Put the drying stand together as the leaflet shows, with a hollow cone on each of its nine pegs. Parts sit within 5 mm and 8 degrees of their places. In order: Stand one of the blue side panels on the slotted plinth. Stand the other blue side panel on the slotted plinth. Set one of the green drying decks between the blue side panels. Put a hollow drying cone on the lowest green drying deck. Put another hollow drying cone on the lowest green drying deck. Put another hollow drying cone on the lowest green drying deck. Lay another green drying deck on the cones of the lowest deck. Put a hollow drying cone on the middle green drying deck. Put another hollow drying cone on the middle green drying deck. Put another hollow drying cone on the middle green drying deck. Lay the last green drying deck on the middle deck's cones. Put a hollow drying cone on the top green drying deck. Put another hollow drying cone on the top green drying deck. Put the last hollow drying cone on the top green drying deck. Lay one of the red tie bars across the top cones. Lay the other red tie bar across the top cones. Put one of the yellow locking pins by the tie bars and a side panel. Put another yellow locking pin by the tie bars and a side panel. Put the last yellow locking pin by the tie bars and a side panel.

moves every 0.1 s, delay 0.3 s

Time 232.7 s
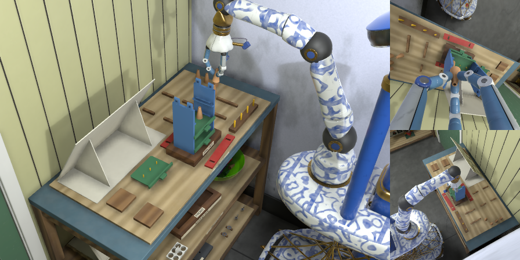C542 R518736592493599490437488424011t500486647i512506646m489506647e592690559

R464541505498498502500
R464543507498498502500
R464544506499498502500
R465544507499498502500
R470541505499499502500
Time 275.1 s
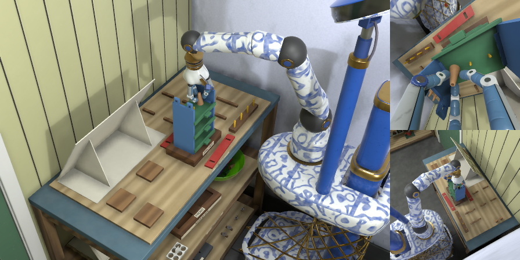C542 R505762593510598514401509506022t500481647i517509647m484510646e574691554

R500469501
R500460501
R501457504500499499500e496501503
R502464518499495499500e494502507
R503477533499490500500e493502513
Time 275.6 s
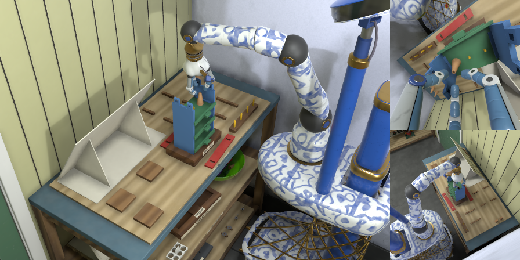C542 R505752594510599514401509506029t500477647i519511647m480511646e575690556

R505494544498487500500e494501516
R506509548498486500500
R505522548498486500500
R505530547499486500500
R505532545499486500500
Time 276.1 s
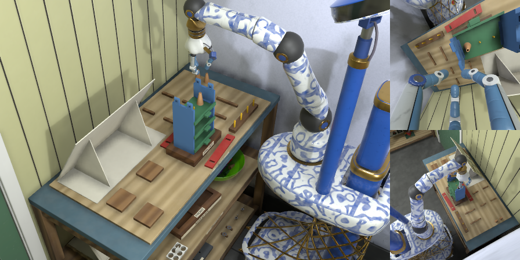C542 R506740608508599513401509491030t500477647i520511647m480511646e573691561

R505533545499486501500
R505533545498486501500
R505534545498486501500
R505534545499486501500
R505533545499486501500e483515524
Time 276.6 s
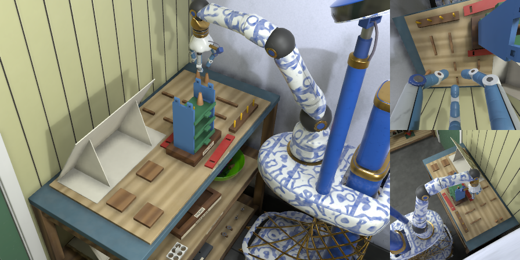C542 R509755632505599510406508466030t500477647i520511647m480512646e568692570

R505533546499486501500
R505533545499487501500
R505534545499487501500
R505534545499486501500
R505534545498486500500
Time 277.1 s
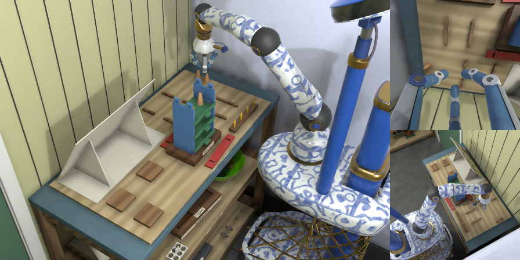C542 R512774657502600506419505442030t500477647i520511647m480512646e558702587

R505533545498486501500
R505534546499486501500
R505532543499487501500
R504527535499489501500
R502520526500492501500
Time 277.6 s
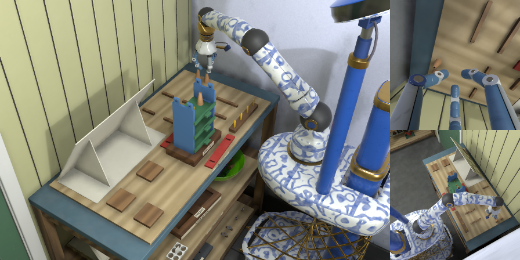C542 R514790678501600503434502425030t500477647i520511647m480511646e554713604

R501511514
hold
hold
R500500500500500500500
R500500500
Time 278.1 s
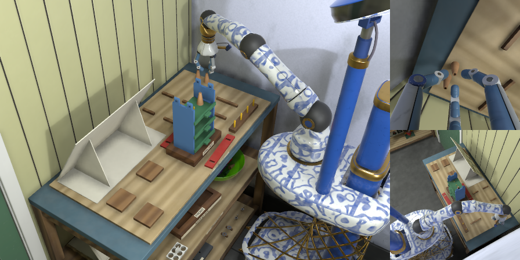C542 R516801692500600501445501416030t500477647i520511647m480511646e554727620

hold
hold
R500504500
R500509500
R499515500
R499519501
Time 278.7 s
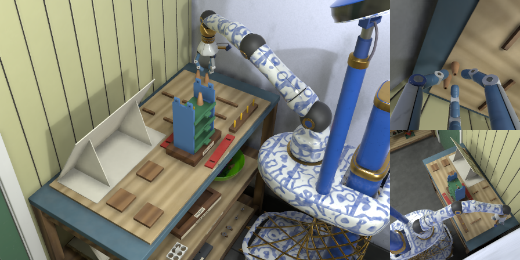C542 R516801692500600501445501416030t500477647i520511647m480511646e554727620

R499517501e495508501
R500512500499499500500e496507500
R500506500
R500502500
hold
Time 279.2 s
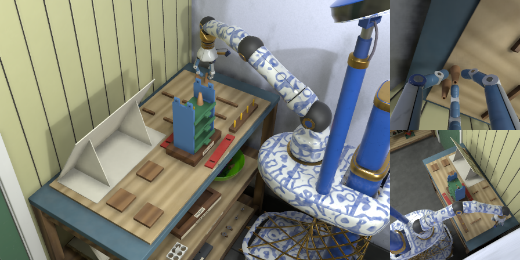C542 R515809692500600501445501416030t500477647i520511647m480512646e553729621

hold
Rt500504500i497499500m502499500
Rt500506500i495497500m504498500
Rt500506500
Rt500506500i495497500m504498500
Rt500506500i495497500m504498500
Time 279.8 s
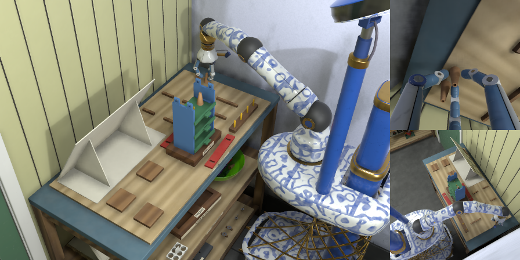C542 R515810692500600500446500416029t500478647i519511647m480511646e552731621

Rt500506500i495497500m504498500
Rt500506499i495497499m504498500
Rt500503498i496498498m503498499
Rt500505496i492496495m507496496
Rt500506496i492495495m507495495
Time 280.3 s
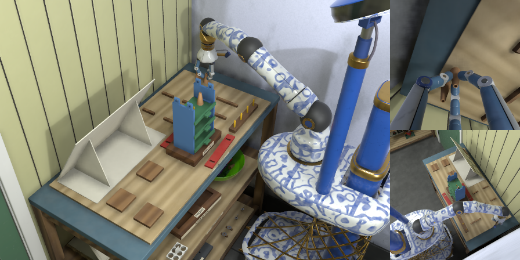C542 R515810692500600500446500416013t500488648i512507648m485509647e552731621

R500499500t500506497m507496496
R500492500t500505498
R499484499
R497477491i493497497
R493473481499500501500
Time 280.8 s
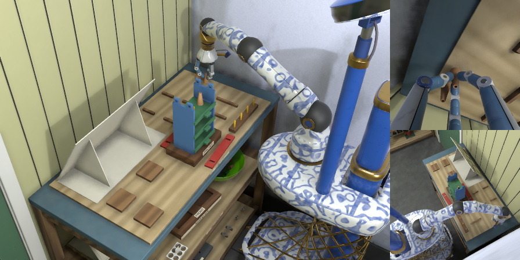C542 R515810692500600500446500416011t500488646i511506647m486508646e552731621

R488472468
R486474459498500501500
R484476454
R483476454497500500500
R483476455497500500500e500481471
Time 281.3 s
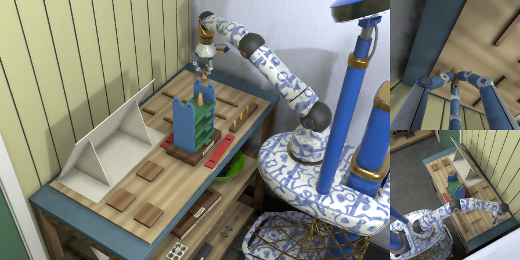C542 R512798685499600500446499416012t500488646i511507647m486508646e553722615

R483476455497500501500e501482471
R483475453497500501500
R483475453497500501500
R484476455497500501500
R483477454
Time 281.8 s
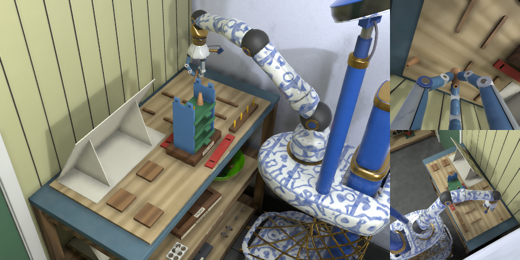C542 R503785659497600496446495416012t500488646i511507647m486508646e554708595

R483479453497500500500
R483481453497500501500
R483482453497500501500e503493479
R483482452497500501500
R482482451497500501500
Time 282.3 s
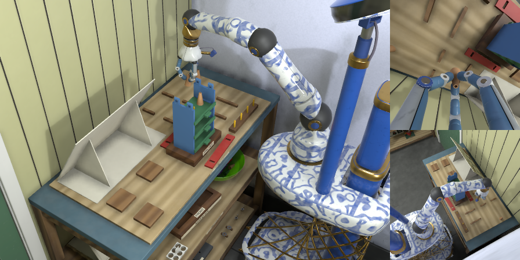C542 R495774637495600493446492416012t500488646i511507647m486508646e557702586

R482482452497500501500
R483483453497500501500
R483483452497500501500
R487484454
R493486458498500501500
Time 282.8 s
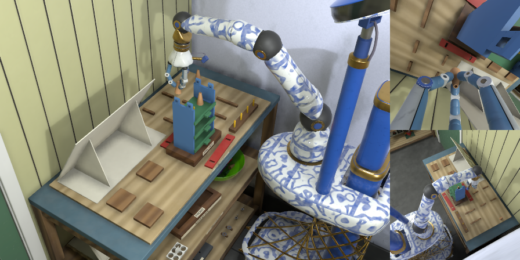C542 R486764612493599489446487417012t500488646i511507647m486508646e559698576

R508492465e517489484
R523498472
R532500477
R533501479
R528502483
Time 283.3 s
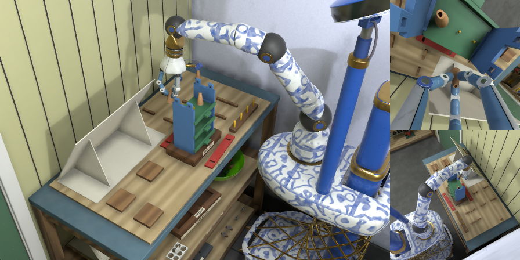C542 R481757589492599486446484418012t500488646i511507647m486508646e562696568

R521501487
R511501494
R503500498
R500500500
hold
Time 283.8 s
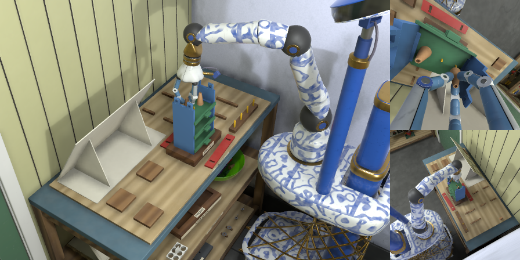C542 R496758579491599486446483418012t500488646i511507647m486508646e579687566

Ri492496496
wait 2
R500501500
R501502500
R501504500
R501505500
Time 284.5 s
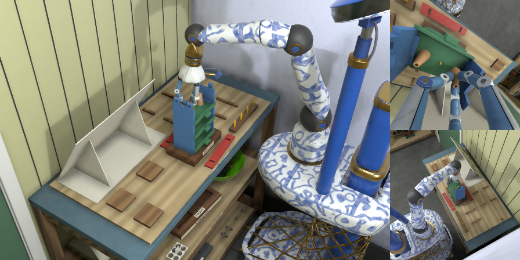C542 R497758578492599485446483418012t500488646i511507647m486508646e580687566

R499507500
R498508500
R499508500
R501506500
R501503501
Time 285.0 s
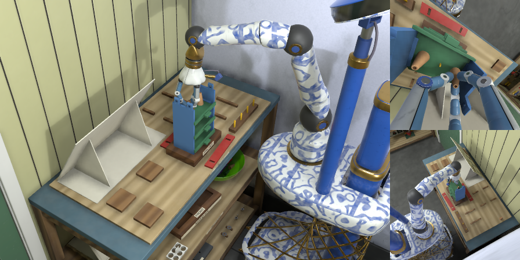C542 R497761578492599485446484418012t500488646i511507647m486508646e579687566

hold
hold
hold
Rt500502499i496498498m504498498
Rt500501500i499500500m501500500
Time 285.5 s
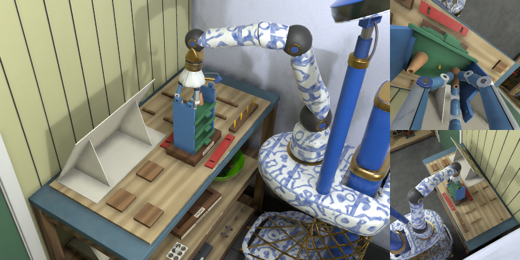C542 R497763579492599485446483418012t500488646i511507647m486508646e579687566

Rt500499500i501500500m499500500
Rt500498500i501501500m499501500
Rt500497500i502501500m498501500
Rt500497500i503501500m498501500
R500500500t500497500i503502500m497502500
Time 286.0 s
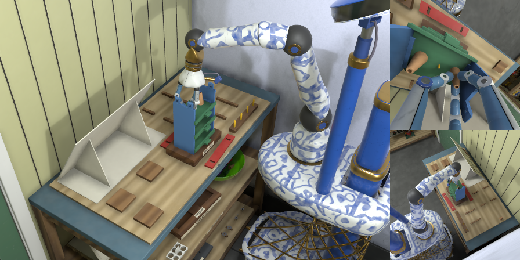C542 R497763579492599485446484418014t500487647i513507647m485509647e579687566

Rt500496500i503502500m498501500
Rm500499500
Rm502499500
hold
Ri500500499m501500500
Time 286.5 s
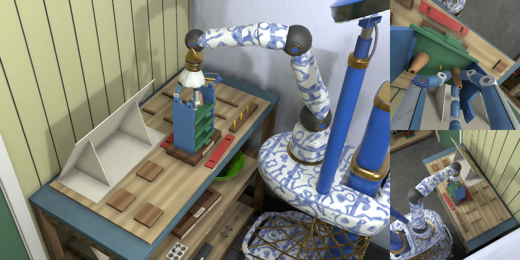C542 R497763579492599485446484418023t500481647i517510647m482510647e579687566

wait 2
R500494499t500496500i503502500m497502500
R500487499
R500478499
R500470500
R499462501m499500500
R499459504
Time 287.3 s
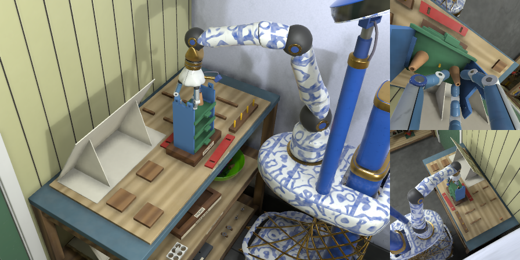C542 R497761578492599485446483418027t500478647i518511646m482511647e580687566

R495470516500501500500
R491484530501503500500
R488497542502504500500e477510505
R487505548502505500500
R489510550503505501500
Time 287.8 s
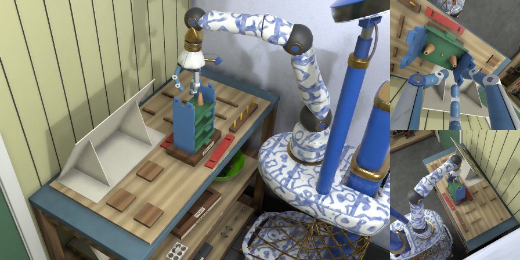C542 R495742582491599486445484418030t500477647i520512646m480512647e577688568

R492514551503506501500
R499519549503506501500
R504524548503506501500
R508527546503506501500
R509527546504507501500
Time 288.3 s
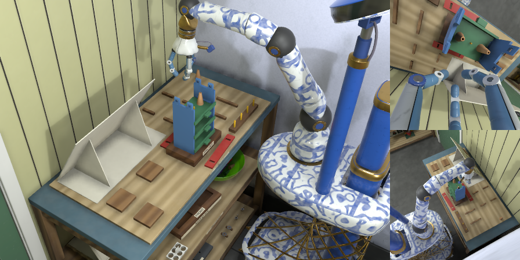C542 R490746605490599490439486422030t500477647i520512646m480512647e567693572

R508527545504507500500
R508527546504506500500e488509512
R508528546503506501500e488510513
R509527545503506501500
R509527546504507501500
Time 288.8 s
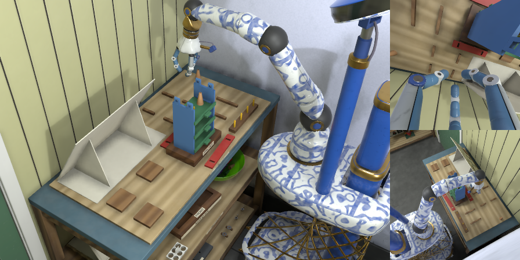C542 R493759629489599496430489429030t500477647i520512646m480511647e563696580

R508527546504507501500
R507527545504506501500
R508527545503506501500
R508528546503506500500
R508527546504507501500
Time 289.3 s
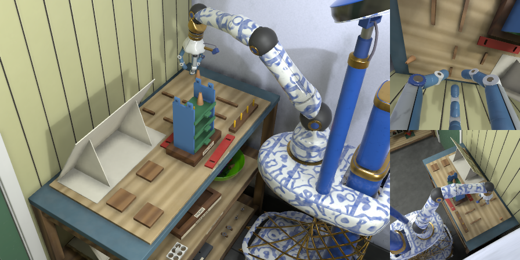C542 R498774653488599502423492437030t500477647i520512646m480511647e557703589

R508527545504507501500e491524525
R508527545504506501500e492527527
R507527545503506501500e495529529
R507526544503506501500
R507522537503505501500
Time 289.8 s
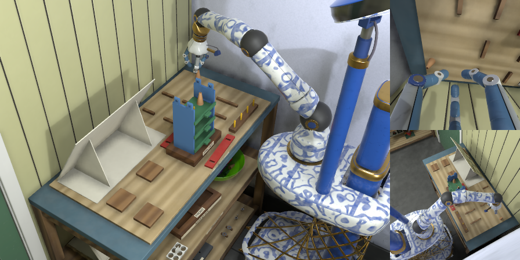C542 R502788677488599509416495446030t500477647i520512646m480511647e552714603

R504516526503504501500
R502508514
hold
hold
hold
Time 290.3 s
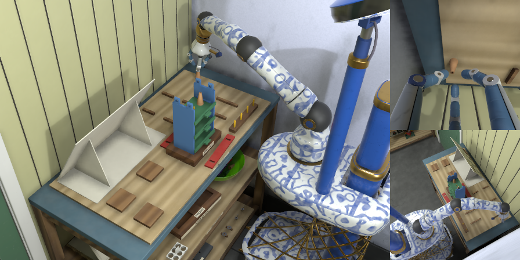C542 R506800697489598514411496454030t500477647i520512646m480511647e551728617

hold
R500504500
R499509500
R499516500
R499519500
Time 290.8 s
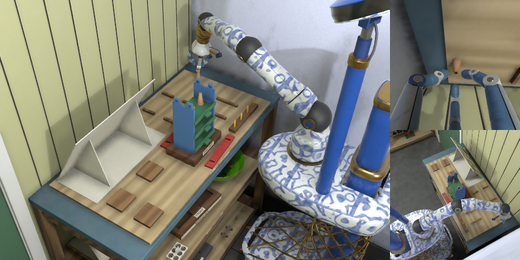C542 R506801699488598515411496454030t500477647i520512646m480511647e551728618

R499516500
R500512500
hold
hold
R499500500
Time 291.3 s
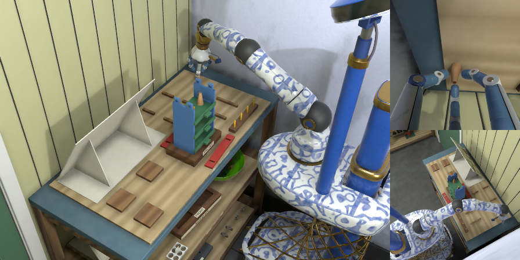C542 R505809699488598515411496454030t500477647i520512646m480511647e550731618

hold
R500500500t500503500i498498500m503499500
Rt500505500i496497500m504497500
Rt500505500m504497500
Rt500505500i496498500m505497500
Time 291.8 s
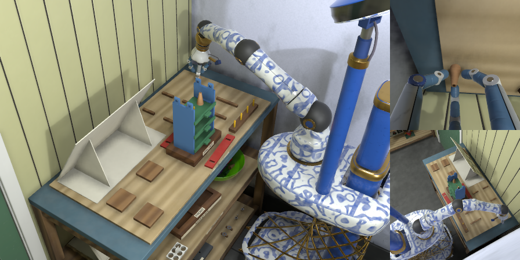C542 R505810699488598515411496454030t500477647i519512646m480511647e549731618

Rt500505500i496498500m505498500
Rt500505500i496498500m505498500
Rt500505500i496497500m505497500
Rt500501499i499499499m501499499
Rt500504498i495497497m505497497
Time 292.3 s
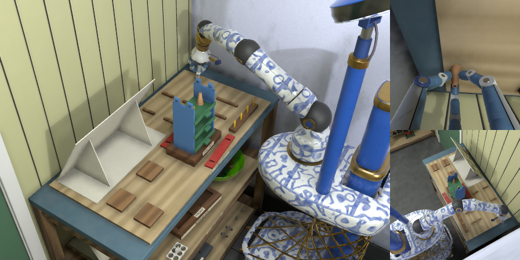C542 R505810699488598515411496454015t500486647i514508647m487508647e550731618

Rt500506496i492495495m508495495
R500499500t500506497m507496496
R500492500
R500484498i493496497
R498477488500500499500
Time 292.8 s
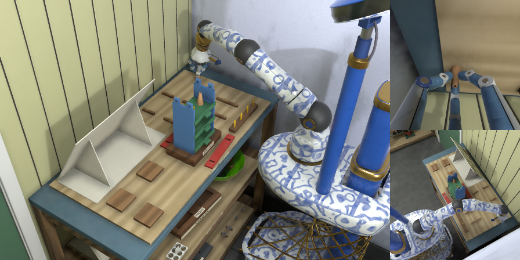C542 R505810698488598515411496454012t500487646i513508646m488507646e550731618

R495473477499500499500
R491472463498500499500e495476471
R490475454498500498500
R488477449497500497500
R488477449497500497500
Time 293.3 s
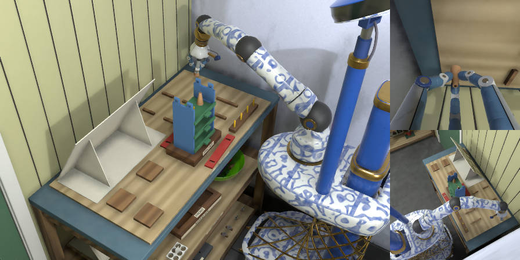C542 R504800692489598515411497454012t500487646i513508647m489507646e550726614

R488477450497500498500
R488477448497500498500
R488477448497500497500
R488477449497500497500e503486470
R488477449497500498500e503488471
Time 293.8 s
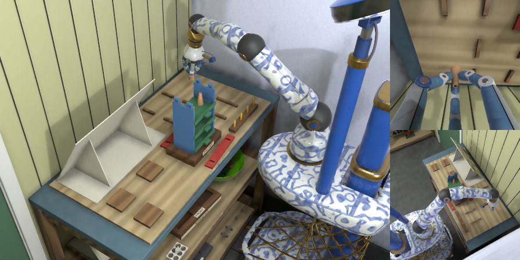C542 R498788666492599511411498454012t500487646i513508647m489507646e549712596

R488477448497500498500
R488477448497500498500
R488477449497500497500
R488477449497500497500
R488477448497500498500
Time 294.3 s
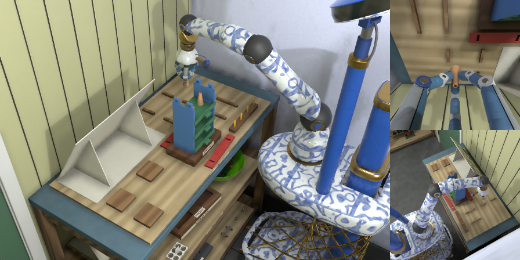C542 R492776640495600507411499455012t500487646i513508647m489507646e552704580

R488477448496500498500
R489477449496500498500e501499483
R491479452497500498500
R496482454498500498500
R510489461
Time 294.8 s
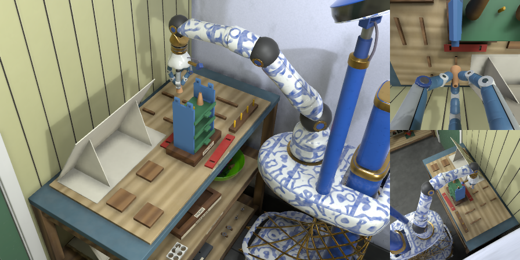C542 R485763611499600502411500455012t500487646i513508647m489507646e556700568

R523496469i493495496m506497497
R533499474
R534501477499500499500
R528502482
R521501487
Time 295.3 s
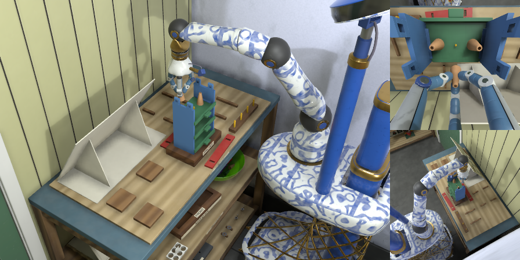C542 R490758593500600501411501455012t500487646i513507647m489507646e563696561

R511500493
R504500498
hold
hold
hold
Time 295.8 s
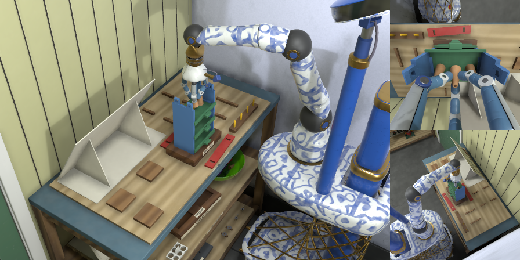C542 R501758585501600500411501455012t500487646i513507647m489507646e578688560

R500500500501500502500
R500501499502500503500
R501501499504500505500
R501502500506500506500i492496496m505496498
R501502500505500506500
R500503499504500504500
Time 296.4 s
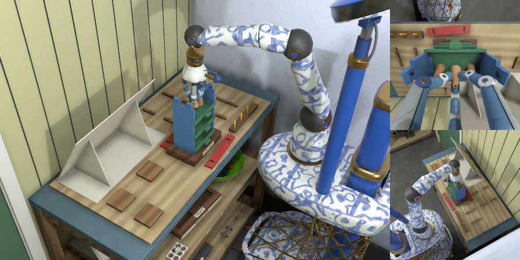C542 R501759585499600501411500455012t500487646i513507647m489507646e579688560

R499506500e503500496
R500508500
R500508500
R500506501
hold
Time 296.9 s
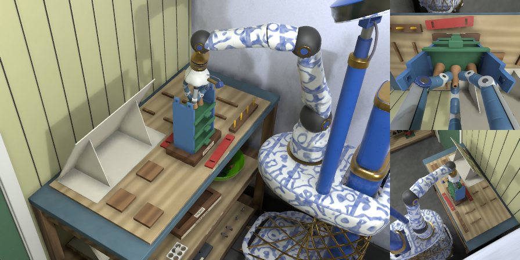C542 R501761585492599509411496455012t500487646i513508646m488507647e585686561

R501501500
hold
hold
Rt500504498i495496497m505497497
Rt500501499i498499499m502499499
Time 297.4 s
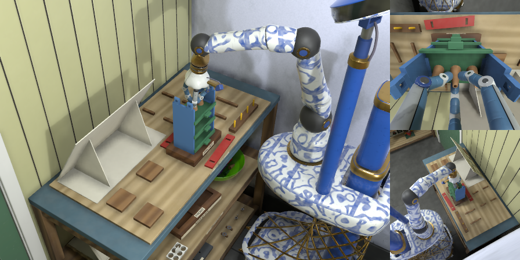C542 R501763585492599509411496455012t500487646i513508646m488507647e584686560

Rt500499500i501500500m499500500
Rt500499500i501501500m499501500
Rt500498500i502501500m498501500
Rt500497500i502501500m498501500
Rt500497500i503502500m497502500
Rt500497500i501501500m497502500
Ri501500500
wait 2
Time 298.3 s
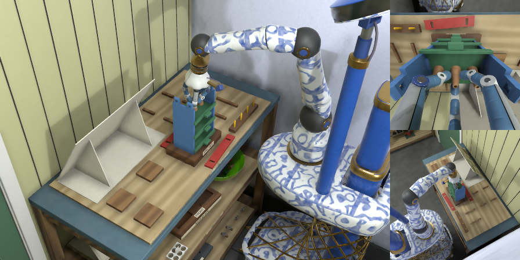C542 R501763585492599509411496455020t500482646i516510647m485509647e584686560

hold
R500494500t500499500
R500487500
R501479499
R504475497
R514476491501500500500
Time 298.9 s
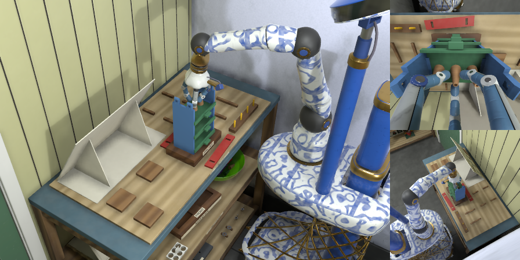C542 R501761585492599509411496455023t500480646i517510647m483510647e585686560

R525481484
R536488477500501500500
R541496473
R540503473498504500500
R535510474496509500500
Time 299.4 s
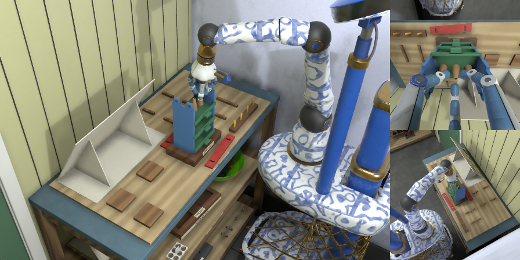C542 R508751581491599510411496454023t500480646i517510647m483510647e593684565

R524523478493517500500
R513533482491525500500
R508539484489529501500e501500503
R507539484488530502500e501500503
R507539485488530502500e501500501
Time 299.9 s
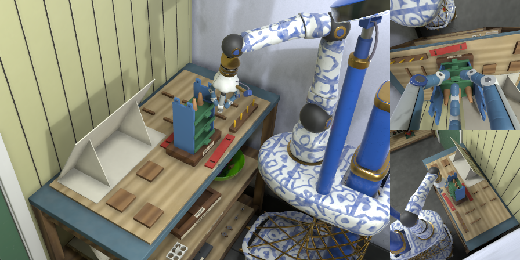C542 R525757568491599505404492472023t500480646i517510647m483510647e610683579

R504539487489530502500
R498540490488530502500
R492540494488531502500
R487540497488531502500
R485541499489530503500
